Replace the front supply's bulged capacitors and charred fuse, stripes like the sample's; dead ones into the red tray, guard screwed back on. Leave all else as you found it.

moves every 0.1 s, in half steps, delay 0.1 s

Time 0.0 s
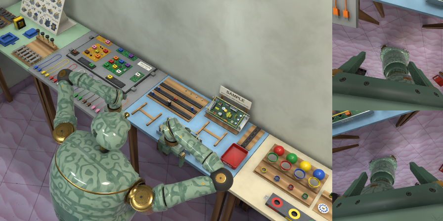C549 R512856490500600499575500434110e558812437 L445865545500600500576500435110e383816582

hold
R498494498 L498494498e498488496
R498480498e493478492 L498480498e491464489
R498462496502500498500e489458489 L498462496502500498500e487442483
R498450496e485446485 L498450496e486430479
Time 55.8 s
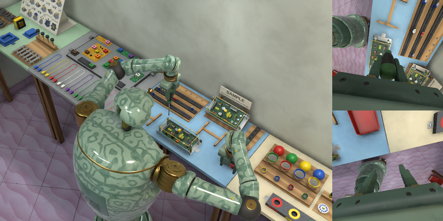C549 R577862481500600500576500436058e582818410 L511844579500600500570500571029e444812592

L496510500502606500500
L498506498500566500500
hold
L500500500500502500500
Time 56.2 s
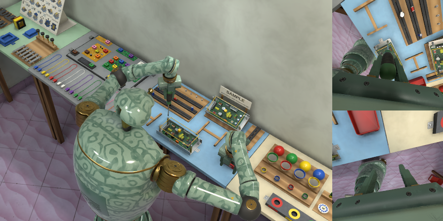C549 R577862481500600500576500436058e582818410 L510846579500600500599500517029e446822591

hold
hold
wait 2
L498496498
L496496498
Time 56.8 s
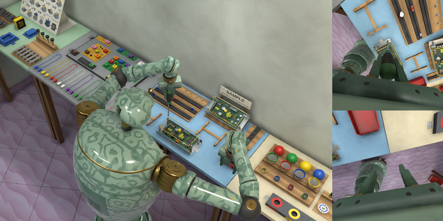C549 R577862481500600500576500436058e582818410 L510846579500600500599500517029e446822591

hold
hold
hold
L498508502
L498516504
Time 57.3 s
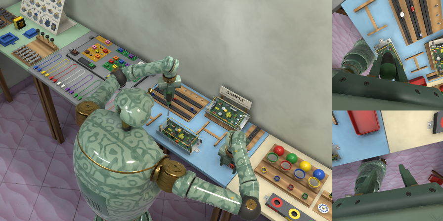C549 R577862481500600500576500436058e582818410 L510846579500600500599500517029e446822591

hold
L500502500
hold
hold
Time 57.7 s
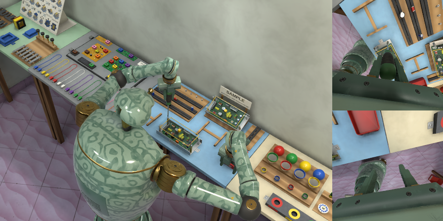C549 R577862481500600500576500436058e582818410 L510849580500600500599500517029e446825590

L500502498
L500504498
L500508498
L500512498
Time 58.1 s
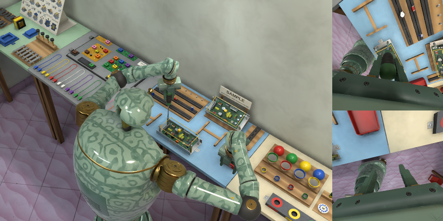C549 R577862481500600500576500436058e582818410 L510849580500600500599500517029e446825590

L500510498
hold
hold
L498504500
L498504500498494500500
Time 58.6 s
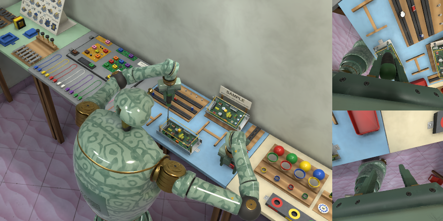C549 R577862481500600500576500436058e582818410 L510851580500600501599500517029e446826590

L500504500498456500500
L502504500500414500500
L502504500500396500500
L500504502498392500500
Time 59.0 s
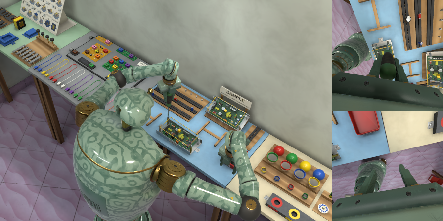C549 R577862481500600500576500436058e582818410 L510851580500600500588500548029e445824591

L500502502498394500500
L498502500500394502500
L498502502498394502500
L498502502498392502500
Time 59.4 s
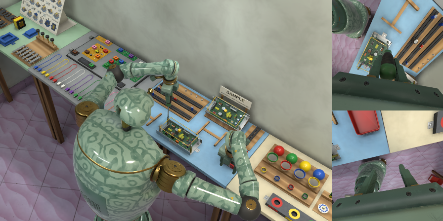C549 R577862481500600500576500436058e582818410 L510851580501600501526499597029e442817593

L498502500498392502500
L498502500498394502500
L498502500498394502500
L496502500496402502500
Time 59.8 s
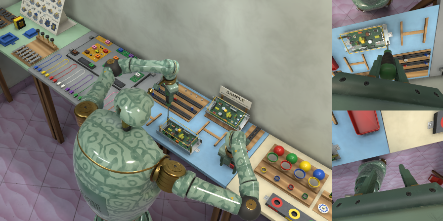C549 R577862481500600500576500436058e582818410 L510851581501600501446500584029e440808593

L498502500496438502500
L498502498
hold
hold
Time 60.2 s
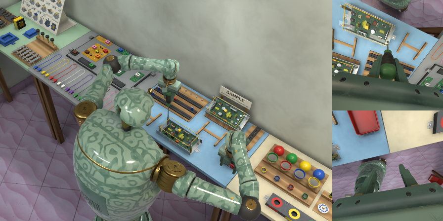C549 R577862481500600500576500436058e582818410 L510851581500600501414500550029e439803593

L496502496498454500500
L496502498498406500500
L496502498496392502500
L496502496496390502500
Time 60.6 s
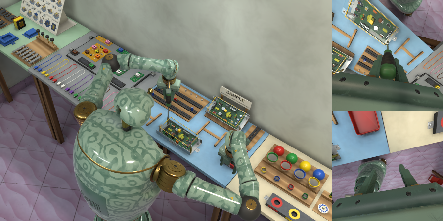C549 R577862481500600500576500436058e582818410 L510851581501600501404500527029e438800593

L494502494498390502500
L494502494498390500500
L496502494496388500500
L498502494496388502500
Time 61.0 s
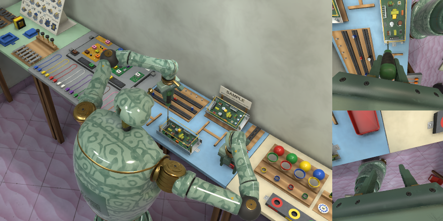C549 R577862481500600500576500436058e582818410 L509851581501600502422502438029e437791591

L498504494496388502500
L498504494496390500500
L500504494496390500500
L502504494496390502500
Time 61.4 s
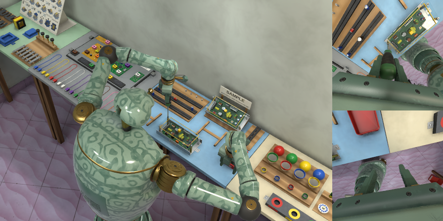C549 R577862481500600500576500436058e582818410 L508850580501600501496501400029e437783588

L501504492498388502500
L502504494498390500500e509476485
L502504496498390500500e504490494
L502504496496390500500e506502500
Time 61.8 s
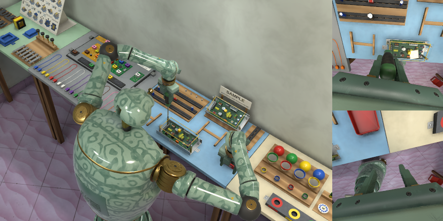C549 R577862481500600500576500436058e582818410 L509850579500600501573501431029e439776584

L504504498496390500500e506506502
L504504498498396500500e506506502
L502504496498438500500
L500504496498480500500
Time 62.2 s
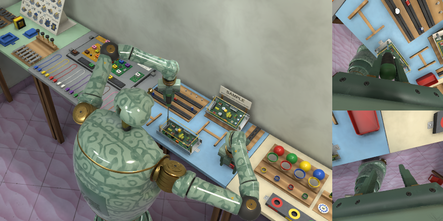C549 R577862481500600500576500436058e582818410 L510850579500600501600500508029e440776584

hold
hold
L500494498
L500488498498510500500
